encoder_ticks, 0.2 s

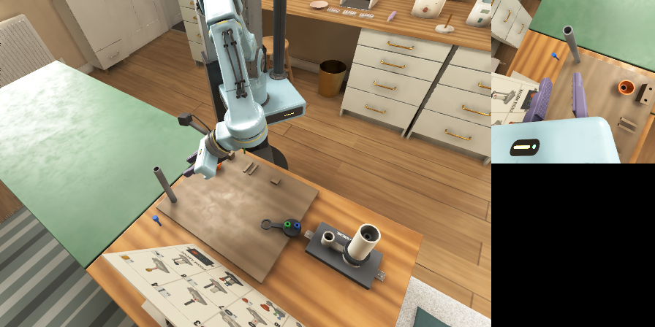R joints 32 35 21 93 -93 94 -81, 518 -306 206, -28 -74 -62, -93 36 -1, 34. Torso joints 476. Camera 978 -270 701, -62 14 -77, 31 95 -8
2407,2442,2282,3111,985,3121,1125,34,476

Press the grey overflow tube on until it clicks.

2446,2452,2263,3109,990,3086,1133,34,476
